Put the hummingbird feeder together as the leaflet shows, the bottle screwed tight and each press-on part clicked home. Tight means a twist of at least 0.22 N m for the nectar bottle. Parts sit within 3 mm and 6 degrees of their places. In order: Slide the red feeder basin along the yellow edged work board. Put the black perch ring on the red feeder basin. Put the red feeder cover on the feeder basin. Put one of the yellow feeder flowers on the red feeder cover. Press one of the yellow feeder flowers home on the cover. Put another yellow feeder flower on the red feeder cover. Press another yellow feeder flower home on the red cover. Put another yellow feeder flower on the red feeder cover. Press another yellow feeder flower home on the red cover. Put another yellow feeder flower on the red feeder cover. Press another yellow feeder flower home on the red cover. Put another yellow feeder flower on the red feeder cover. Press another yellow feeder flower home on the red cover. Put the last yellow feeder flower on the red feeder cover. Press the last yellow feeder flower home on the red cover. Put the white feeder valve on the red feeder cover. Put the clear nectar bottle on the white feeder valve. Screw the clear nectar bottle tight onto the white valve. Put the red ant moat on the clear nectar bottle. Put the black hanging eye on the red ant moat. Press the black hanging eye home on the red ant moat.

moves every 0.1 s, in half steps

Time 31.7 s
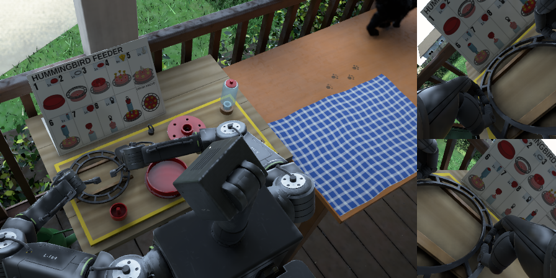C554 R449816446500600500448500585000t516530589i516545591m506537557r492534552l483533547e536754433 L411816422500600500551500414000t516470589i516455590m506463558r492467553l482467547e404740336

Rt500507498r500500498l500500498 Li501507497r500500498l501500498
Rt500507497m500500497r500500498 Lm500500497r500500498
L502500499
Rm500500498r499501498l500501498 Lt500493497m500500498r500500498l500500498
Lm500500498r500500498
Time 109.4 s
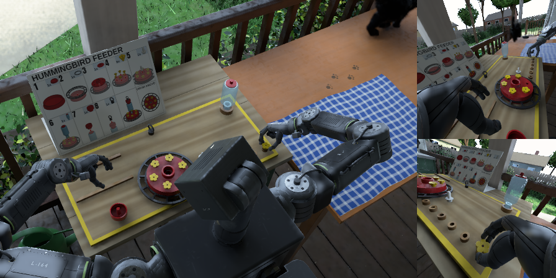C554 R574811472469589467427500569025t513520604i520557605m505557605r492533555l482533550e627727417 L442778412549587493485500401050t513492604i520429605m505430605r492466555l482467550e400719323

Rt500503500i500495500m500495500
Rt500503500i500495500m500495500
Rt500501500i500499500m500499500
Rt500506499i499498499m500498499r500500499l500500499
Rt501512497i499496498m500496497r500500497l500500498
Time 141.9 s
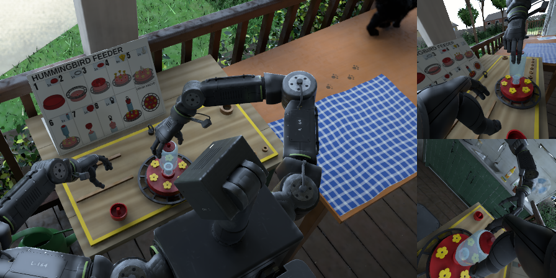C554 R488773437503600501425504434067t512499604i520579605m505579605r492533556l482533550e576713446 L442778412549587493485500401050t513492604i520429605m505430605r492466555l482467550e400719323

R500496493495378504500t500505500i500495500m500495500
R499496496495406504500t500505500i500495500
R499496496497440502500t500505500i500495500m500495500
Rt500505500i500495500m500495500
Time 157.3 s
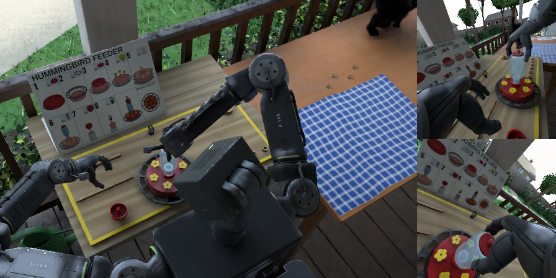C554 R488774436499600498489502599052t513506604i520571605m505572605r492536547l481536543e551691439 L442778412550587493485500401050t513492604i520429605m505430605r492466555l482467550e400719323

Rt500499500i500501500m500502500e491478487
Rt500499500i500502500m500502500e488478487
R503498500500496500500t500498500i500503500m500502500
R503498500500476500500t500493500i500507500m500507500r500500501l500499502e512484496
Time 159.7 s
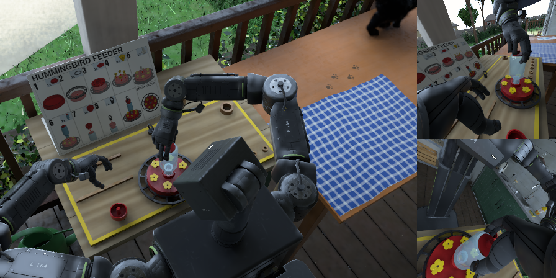C554 R488774436501600500468501405053t513505604i520570605m506571605r492534555l482533550e564718447 L442778412549587493485500401050t513492604i520429605m505430605r492466555l482467550e400719323

Rt499506500i500497500m500498500
Rt500516499i499492499m500494499r500500498l501500499
Rt501525497i499488498m499490498l501500498
Rt501527497i499488499m499489498r500500497
Rt502527496i499486499m500487498l500500498
Rr500500498l500500498
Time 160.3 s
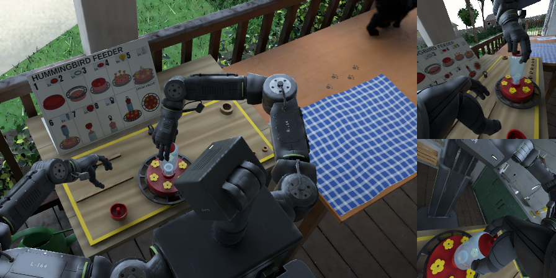C554 R488774436501600500468501405051t513507605i520570605m505570605r492534552l482533547e564718447 L442778412549587493485500401050t513492604i520429605m505430605r492466555l482467550e400719323

R502500499500506500500t502532493i498483497m500484496r500500498
R502508499500526500500t503541488i498478496m499480494r500500498l500500498e513494501
R500512500502554499500t503543487m499479494r500500498
R500514500502588499500i498477495r500500498l500501498
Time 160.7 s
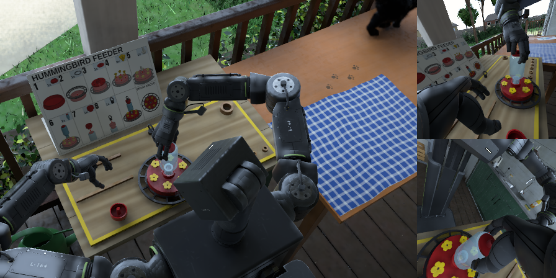C554 R488774436502600500459501409050t513507605i520569605m505570605r492533550l482533545e566717447 L442778412549587493485500401050t513492604i520429605m505430605r492466555l482467550e400719323

R500514500500614500500r500501498e572476494
R501514502500632500500e573454488
R502512503498640501500e557430483
R502512503500634503500t504544486r500501499l500501499e530416480
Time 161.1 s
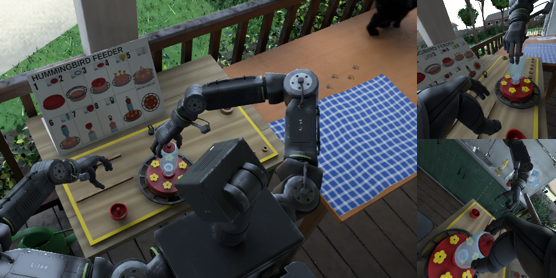C554 R487774436503600501408503460050t514507605i521568605m505569604r492534548l482534544e576710446 L442778412549587493485500401050t513492604i520429605m505430605r492466555l482467550e400719323

R503512500498624504500e515434484
R504514499497620502500e508480494
R504512499497626502500e498518504
R503512500500636503500r499501499e475532511
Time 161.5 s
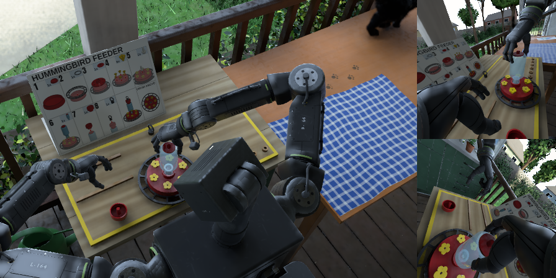C554 R488774436503600497403504523049t513507605i520569605m505570604r492535548l482535543e579703444 L442778412550587493485500401050t513492604i520429605m505430605r492466555l482467550e400719323

R502512503502644503500e445526513
R501510502504648505500e410508509
R503512500502648503500e376470497
R503512500503636500500e363442482
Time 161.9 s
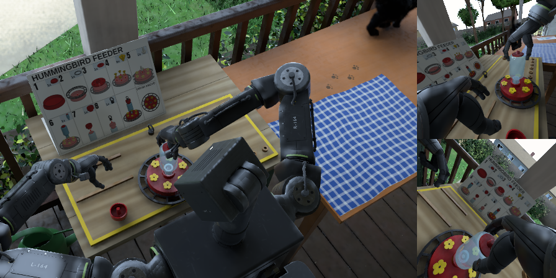C554 R487774436499600496446503584049t508507604i522568605m506570604r491536547l482535543e569704445 L442778412549587493485500401050t513492604i520429605m505430605r492466555l482467550e400719323

R504510502504616499500e369430470
R507510502503586498500e398442468
Rt519542487i495480496m498477494
R508510501502528499500t522543487
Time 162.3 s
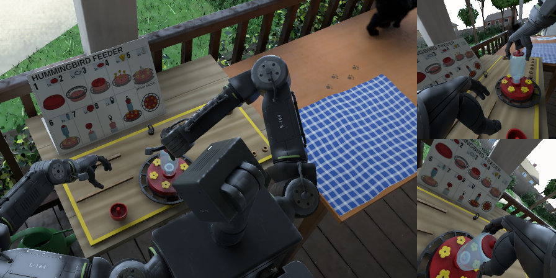C554 R487775436498600498485501599047t499509602i523566605m507571605r491536547l482535543e553694441 L442778412550587493485500401050t513492604i520429605m505430605r492466555l482467550e400719323

R508510501t524543487
Rt524543487
Rt525544486i495480496
hold
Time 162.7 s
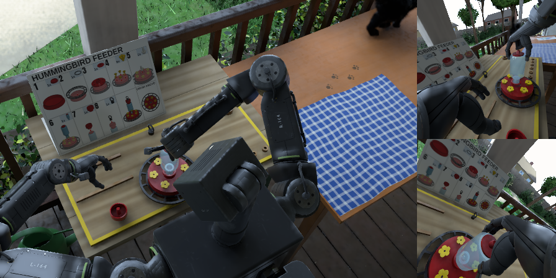C554 R487775436498600499487501599048t502508603i523567605m507571605r491536547l482535543e552693440 L442778412549587493485500401050t513492604i520429605m505430605r492466555l482467550e400719323

R506506501t514524498i497489499m498488498
R506498501t499500500i500499500m500499500e494490495
R504496499t499499500i500501500m500501500e490482490
R504496499t499499500i500502500m500502500e488476487
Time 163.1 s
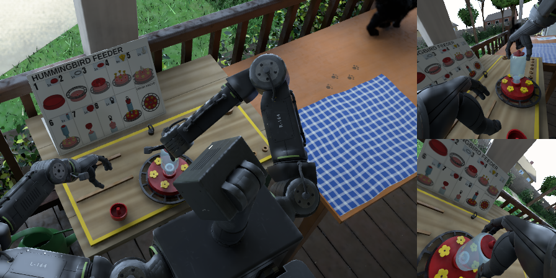C554 R487774437499600499488501599052t500505603i524568605m507572605r491536547l482535543e551692440 L442778412550587493485500401050t513492604i520429605m505430605r492466555l482467550e400719323

Rt501499500i499502500m500502500e488476487
Rt501499500i500503500m500502500
Rt506492500i498508500m500508500r500500502l500499502e489480488
Rt508492501i498513500m499511501r500499503l500498503e488480487
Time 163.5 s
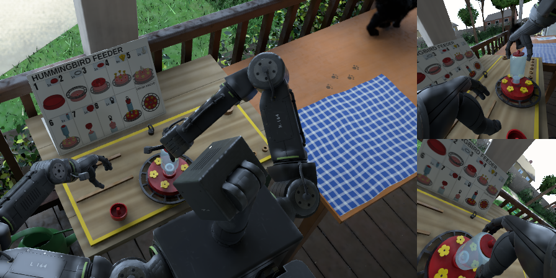C554 R488774436499600499489501599062t503501603i523574605m507577605r491536548l482535544e550689438 L442778412549587493485500401050t513492604i520429605m505430605r492466555l482467550e400719323

R503492500t509494501i497509500m499508500r500498506l501498505
R502480499t507499501i498503500m499502500l500500503
R502466499t504502501m499498500r500500503l500500503
R502454499t503502500m499496500r500500502e513466483
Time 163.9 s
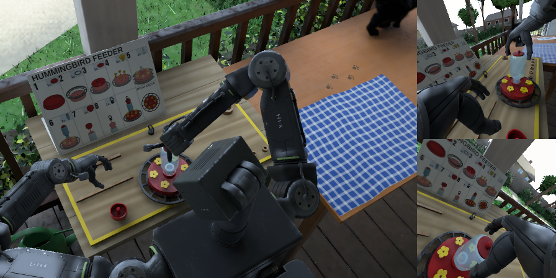C554 R488771436499600499489501599070t511498604i520580605m506582605r491534553l481533548e550686436 L442778412550587493485500401050t513492604i520429605m505430605r492466555l482467550e400719323

R504452499r500500502e511456477
R504454499i500499500l501500501e507454472
R503464498e505464476
Rr500500501e502478486
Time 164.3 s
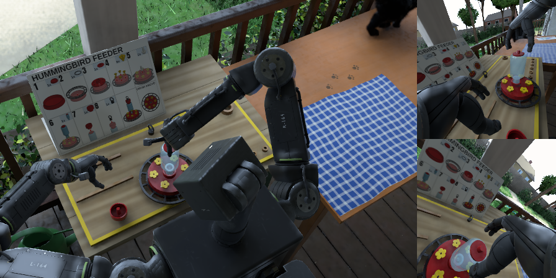C554 R488765436499600499489501599067t513499604i520579605m505579605r491534555l482533549e551679433 L442778412550587493485500401050t513492604i520429605m505430605r492466555l482467550e400719323

R502488499
hold
hold
hold
R488492494498494501500i500501500m500501500 L503478498
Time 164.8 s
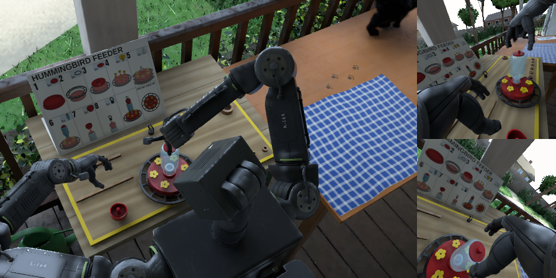C554 R488764436499600499489501599067t513499604i520579605m505579605r491534555l482533549e552677432 L442778412550587493485500401050t513492604i520429605m505430605r492466555l482467550e400719323

R472490488496486505500 L503456498
R443506480494474509500 L504428499
R419528470493464515500 L504408499
R399548460491454519500e446548515 L507396500
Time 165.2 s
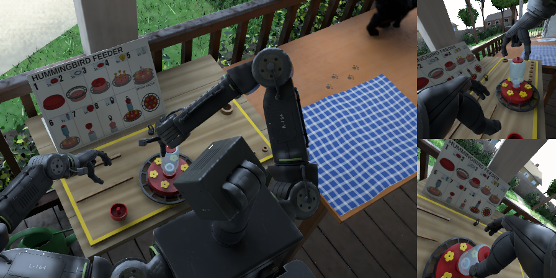C554 R481764434496600496479503598068t513499604i520580605m505580605r491534555l482533549e549679432 L442769412549587493485500401050t513492604i520429605m505429605r492466555l482467550e400716321

R392560450489450523500e439558515 L507396500
R396568435488446524500e445578523 L509408499
R407570420488444524500e452596530 L509424499
R422570403488442524500e463612534 L509450499
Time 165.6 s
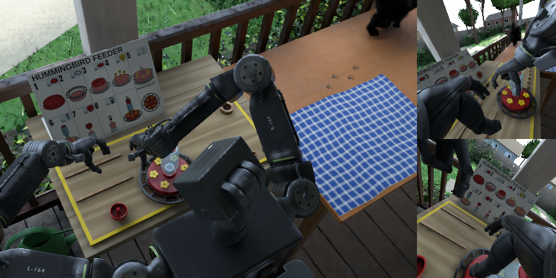C554 R466772427488599489456504590068t513499604i520580605m505580605r491534555l482533549e540690435 L443756412549587493485500401050t513492604i520429605m505429605r492466555l482467550e400711320

R435570394488444524500e469626532
R448572389489446523500e477638529
R459576394489452523500
R471582412491462519500
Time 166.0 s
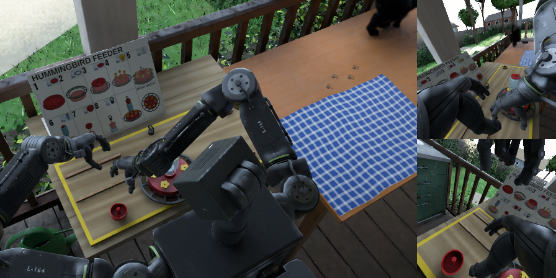C554 R454785409482596478429503571068t513499604i520580605m505580605r491534555l482533549e535708440 L443752412549587493485500401050t513492604i520429605m505429605r492466555l482467550e400709320

R480586435492472513500e489626505 Le500502503
R489584458
R497574475496490505500
R502552489
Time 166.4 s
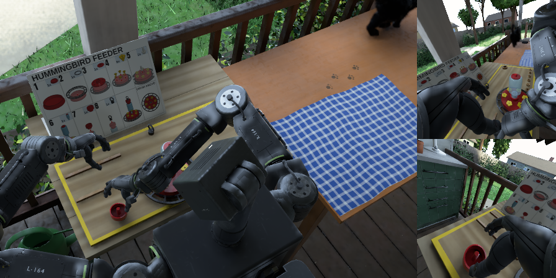C554 R451797401480594473421501562068t513499604i520580605m505580605r491534555l482533549e534725440 L443752412549587493485500401050t513492604i520429605m505429605r492466555l482467550e400710320

R502530493500498503500
R503512498
hold
hold
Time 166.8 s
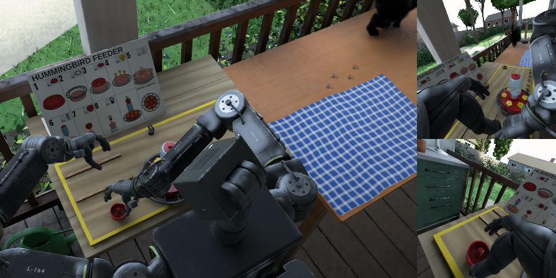C554 R451801400479594473421500561068t513499604i520580605m505580605r491534555l482533549e534729440 L443752412550587493485500401050t513492604i520429605m505429605r492466555l482467550e400710320

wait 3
L504498499
hold
hold
R503516500
R503532500e506536498
R503546500e508558494
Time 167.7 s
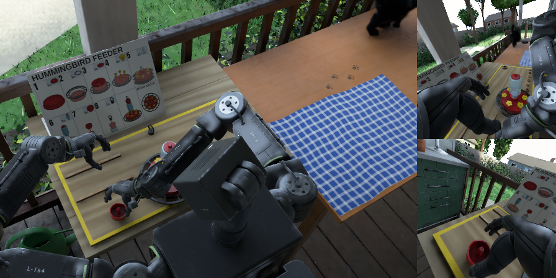C554 R451803400479594472421500561068t513499604i520580605m505580605r491534555l482533549e534731440 L443752412550587493485500401050t513492604i520429605m505429605r492466555l482467550e400710320

R503548500t500505500i500497500m500497500
R503538500t500507500i500495500m500495500
Rt500507500i500495500m500495500
Rt500507500i500495500m500495500
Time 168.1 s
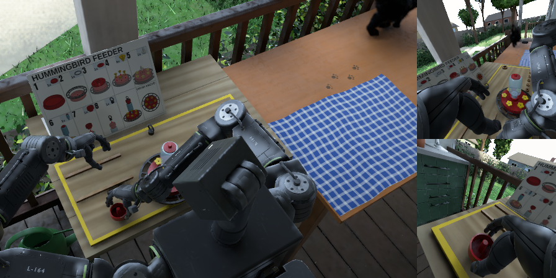C554 R451810401479594472421500561058t513505604i520576605m505576605r491534555l482533549e535738439 L443752412549587493485500401050t513492604i520429605m505429605r492466555l482467550e400710320

R502504499t500506500i500495500m500495500
Rt500505500i500495500m500495500
Rt500505500i500495500m500495500
Ri500498500m500498500
Rt501514499i499494500m500495499r500500498l500500499
Rt501523496i499490499m500490498l500500498
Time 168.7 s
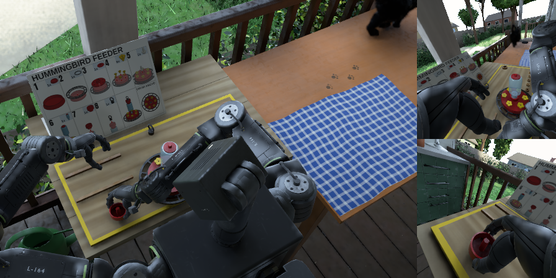C554 R451810401479594473421500561049t513509604i520571605m505571605r491534555l482533549e535738439 L443752412550587493485500401050t513492604i520429605m505429605r492466555l482467550e400710320

Rt502526495i499488499m500488498r500500497
R504494499i499487499m500487498l501500498
R503474500r500500498l501501498
R504446502r500500498
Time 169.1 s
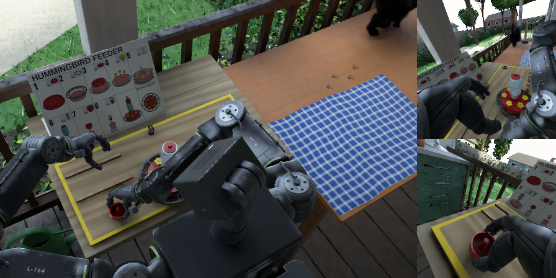C554 R451809401479594473421500561047t513511604i521570605m505571605r492534552l482534547e535738439 L443752412550587493485500401050t513492604i520429605m505429605r492466555l482467550e400710320

R510412507501498502500t502525495r500500498l500500498e512436516 L504498499
R521388515500496500500e528408524
R534374530500490500500r500500498l500500498e548394529
R550372545500484500500e572386527
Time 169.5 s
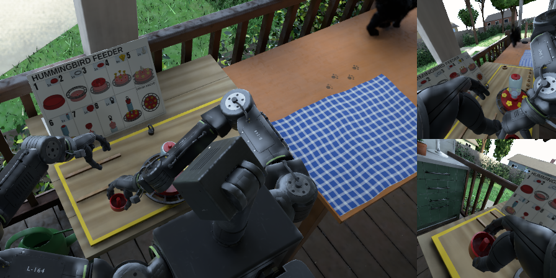C554 R453795403479594473420500560047t513511604i521570605m505571605r492534550l482534545e539727442 L443752412550587493485500401050t513492604i520429605m505429605r492466555l482467550e400710320

R565378559500478500500e598382525
R575386569500476500500r500501498l500501499e611382516
R582390574499474498500
R584394577499474498500
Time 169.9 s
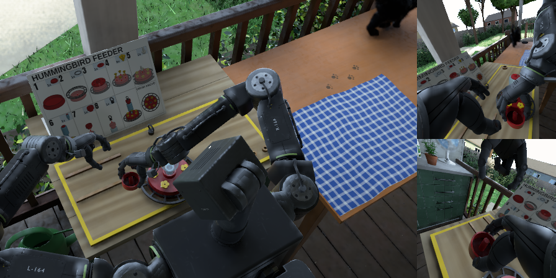C554 R463777412483594471413500550047t513511604i521570605m505571605r492534548l482535543e554709445 L444752412550587493485500401050t513492604i520429605m505429605r492466555l482467550e400710320

R585392579499472498500
R583392580498474501500
R581390580498474501500
R580396578500474503500
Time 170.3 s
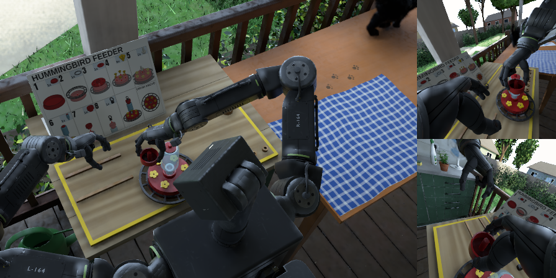C554 R476762425488594469407501538047t513511604i521570605m505571605r492535548l482535543e573695442 L444752412550587493485500401050t513492604i520429605m505429605r492466555l482467550e400710320

R578426572498474501500
R572464564498474501500
R551506547
R533534528
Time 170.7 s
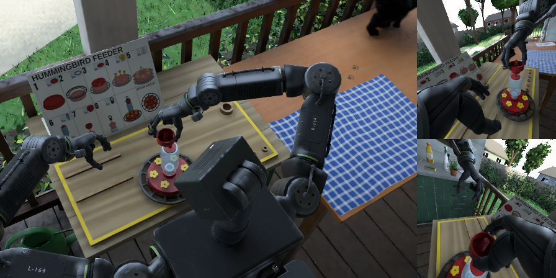C554 R487753435491594467403500526047t513511604i521570605m505571605r492535548l482535543e587700441 L444752412549587493485500401050t513492604i520429605m505429605r492466555l482467550e400710320

R515536511500494500500
hold
hold
hold
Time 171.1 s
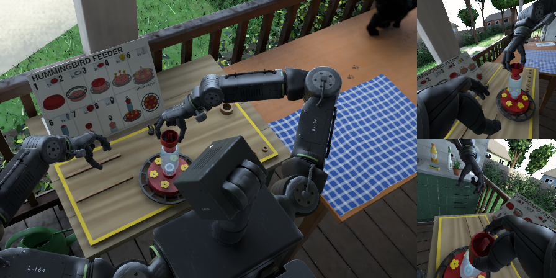C554 R489758437492594467403500524047t513511604i521570605m505571605r492535548l482535543e588703442 L444752412549587493485500401050t513492604i520429605m505429605r492466555l482467550e400710320

hold
hold
R502504499503500498500
R503508498506500498500
R503512498
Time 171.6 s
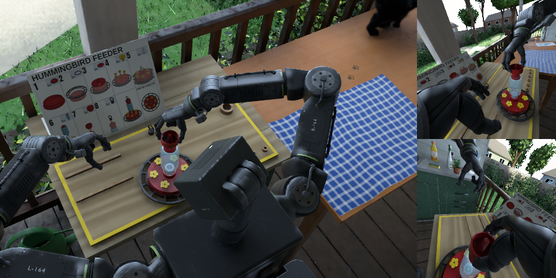C554 R489759437493595468403500523047t513511604i521570605m505571605r492535548l482535543e588703442 L444752412549587493485500401050t513492604i520429605m505429605r492466555l482467550e400710320

R503512498
R502516499
R502518499
R502514499
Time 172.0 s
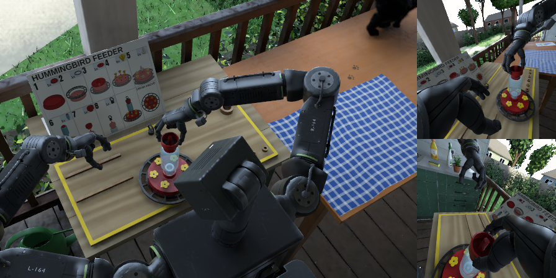C554 R489762437493595469403500523047t513511604i521570605m505571605r492535548l482535543e588704442 L444752412549587493485500401050t513492604i520429605m505429605r492466555l482467550e400710320

hold
hold
hold
hold
R502508496t503535490i497482497m500483496r500501499e496498501
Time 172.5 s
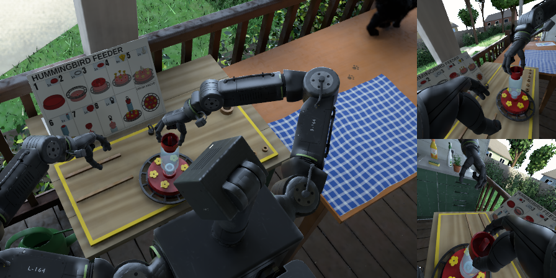C554 R489762437493595469403500523047t513511604i521570605m505571605r492535548l482535543e588704442 L444752412549587493485500401050t513492604i520429605m505429605r492466555l482467550e400710320

R502516496t503537488i497480497m500482495e491498501
R501522494t503539487i497479496m500480495
R501528494r500501500
hold
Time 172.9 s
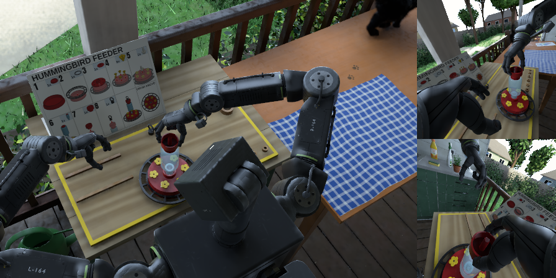C554 R489763436492595469403499524046t513511604i520570605m505570605r492536547l482535543e587703442 L444751412549587493485500401050t513492604i520429605m505429605r492466555l482467550e400710320

hold
R500516497
R502508499
R502500499
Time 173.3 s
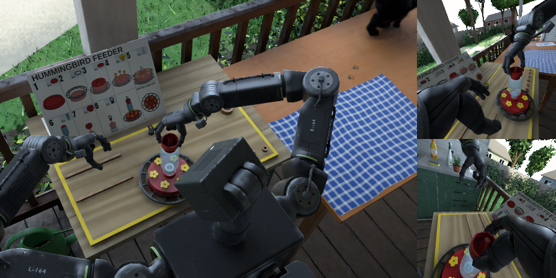C554 R489763437492595469403499523046t513511604i520569605m505570605r492536547l482535543e587704442 L444752412549587493485500401050t513492604i520429605m505429605r492466555l482467550e400710320

R503494500
hold
hold
hold
hold
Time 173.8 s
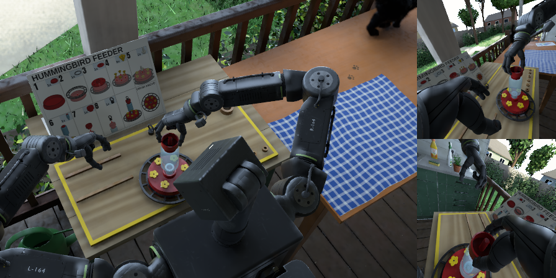C554 R489763437493595469403500523046t513511605i520569605m505570605r492536547l482535543e588703442 L444752412549587493485500401050t513492604i520429605m505429605r492466555l482467550e400710320

Rt501521496i499490499m500490498
R502502499t501500500i501500500m500499500
Rt500499500i500501500m500501500
Rt500499500i500502500m500502500
Rt500499500i499502500m500502500
Rt500498500i499503500m500502500
Rt500490499i499508500m500508500r500498502l500500501
R502496496i500509500m500509500r500498503l501497503
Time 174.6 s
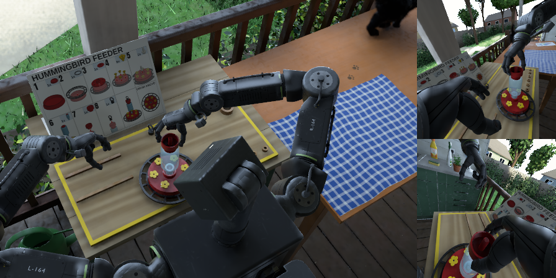C554 R489763437493595469403500523056t513505604i520575605m505574605r492536548l482535543e588704442 L444752412549587493485500401050t513492604i520429605m505429605r492466555l482467550e400710320

R502482496t500493500i500506500m500506500r500498505l500498504
R502464496t500498500i500501500m500501500r500499504l500499502
R502454499t500501500i500498500m500498500l500500502
R502450499r500500502
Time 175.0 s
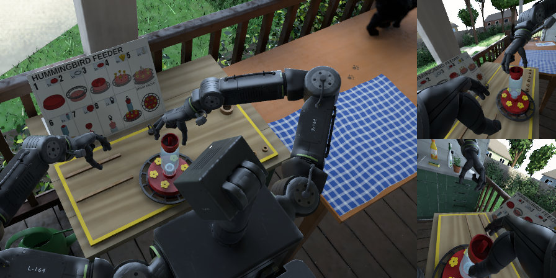C554 R489759437493595469403500524068t513499604i520580605m505580605r492534552l482533547e588702442 L444752412549587493485500401050t513492604i520429605m505429605r492466555l482467550e400710320

R502462499t500501500r500500502
Rl500500501
Rr500500502l500500501
Rl500500501
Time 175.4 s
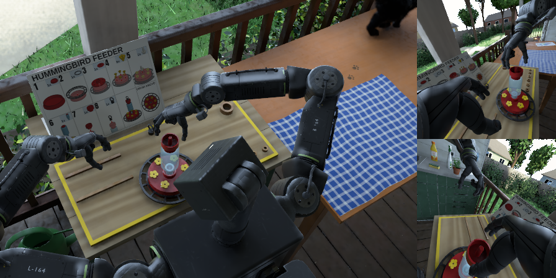C554 R489755437493595469403500523066t513500604i520579605m505579605r492533554l482533548e589701441 L444752412549587493485500401050t513492604i520429605m505429605r492466555l482467550e400710320

Rl500500501
Rl501500501
R501502502t500505500i500496500m500497500
R503512518504498499500t500510500i500491500m500491500
R502524540507496500500t500514500i500487500m500488500l500500501
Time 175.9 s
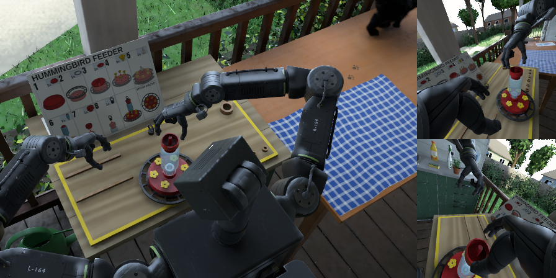C554 R489755438493595470403500523055t513506604i520573605m505573605r492534555l483533549e589702441 L444752412549587493485500401050t513492604i520429605m505429605r492466555l482467550e400710320

R505542568512492499500t500513500i500487500m500488500e485524511
R506556592516490498500t500505500i500498500m500498500e482532513
R502566608519488499500t501518497i499492499m500492498r500500498l500500499e470538517
R495572615520488497500t499501500i500498500m500496500r499500500l500501500
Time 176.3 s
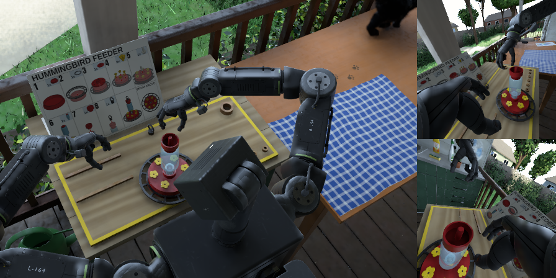C554 R490764452495597477402500518030t513520603i520563605m505564604r492534555l482533550e586706443 L444752412549587493485500401050t513492604i520429605m505429605r492466555l482467550e400710320

R479576614523486498500t500509499i500493499m500493499r500500499l500500499
R462578610523486498500t502520493i499487497m500487497r500501498l500500498
R443580601525486497500t500496501i500501501m500501501r500500501l500499500
R427580593523486498500l500500501
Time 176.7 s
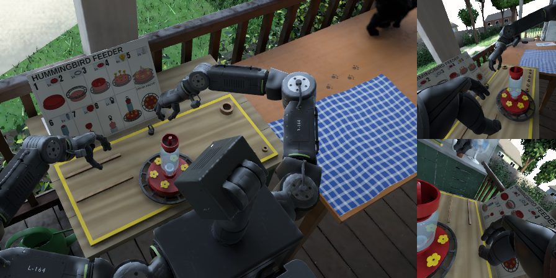C554 R484776470499599487400500510016t514528602i519557605m505557604r492534554l482533549e576714446 L444752412549587493485500401050t513492604i520429605m505429605r492466555l482467550e400709320

R420582583523488498500i501508502r500500502e379562507
R420584571522490499500e377566498
R434588556517492500500e393568489
R451590538514494499500e412572485
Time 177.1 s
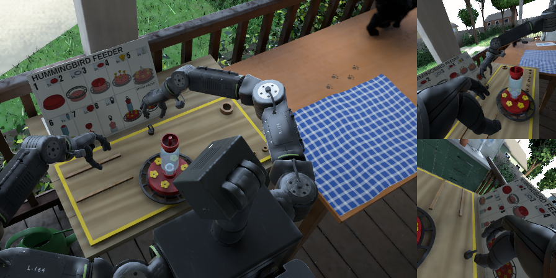C554 R472789481500600496400500504033t513517605i520562606m505562605r492534556l482533550e559724447 L443752412549587493485500401050t513492604i520429605m505429605r492466555l482467550e400709320

R471586521e437566484
R485576511e457556485
R492550503e472534488
R498528501
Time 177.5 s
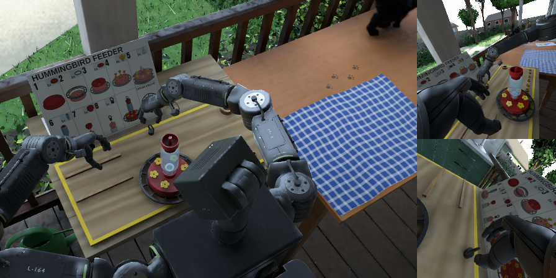C554 R469800484501600499400501503033t513516605i520562606m505562605r492534556l482533550e551733445 L444752412549587493485500401050t513492604i520429605m505429605r492466555l482467550e400710320

hold
hold
hold
hold
R502514496
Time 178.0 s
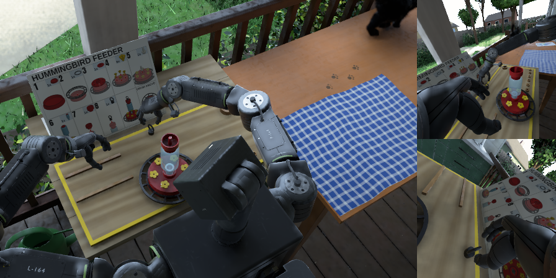C554 R469801484501600500400501503033t513516605i520562606m505562605r492534556l482533550e550733445 L444752412549587493485500401050t513492604i520429605m505429605r492466555l482467550e400710320

R502530496
R502546496501500502500
R503554498
R503554498
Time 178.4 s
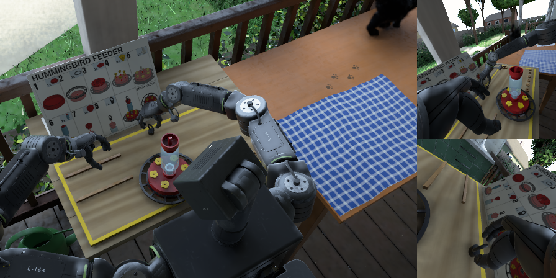C554 R469807484500600500400500503033t513516605i520562606m505562605r492534556l482533550e549737444 L444752412549587493485500401050t513492604i520429605m505429605r492466555l482467550e400710320

R503552498t500504500i500496500m500497500
R503538498t500506500i500494500m500495500
R502524496i500494500m500494500
Rt500505500i500494500m500494500
